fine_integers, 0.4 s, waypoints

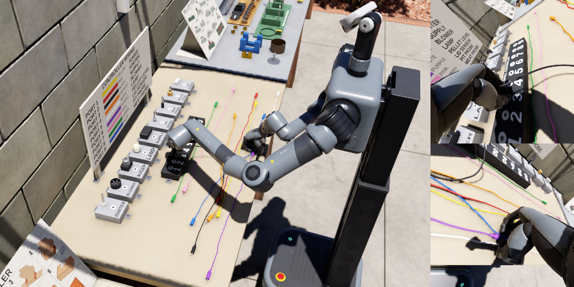R 374 -49 2, -14 0 -99, 93 -34 -13, 3, tips 17 31 107, 25 57 109, 6 44 69, -13 41 62. L 662 116 61, 7 -8 -99, -54 84 -11, 1, tips 17 -37 123, 24 -58 125, 6 -53 123, -14 -43 56. Base. Camera 111 1420 1361, 21 -72 -66, -95 -31 3
37434,-4916,213,-24990,-17575,1729,296,1700,3107,10725,2488,5743,10923,560,4363,6906,-1325,4071,6164,66175,11555,6119,-8767,29687,-1539,124,1705,-3746,12256,2443,-5753,12504,560,-5288,12330,-1357,-4298,5628,0,0,0

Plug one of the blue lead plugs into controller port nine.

37595,-4993,1005,-25012,-17594,1601,1005,1700,2707,10725,2522,6495,10897,560,4363,7506,-1325,4071,6664,66034,11666,4873,-8802,29798,-1395,0,2021,-5509,11601,2340,-4584,12092,560,-4499,11947,-1341,-4254,5665,2,0,0
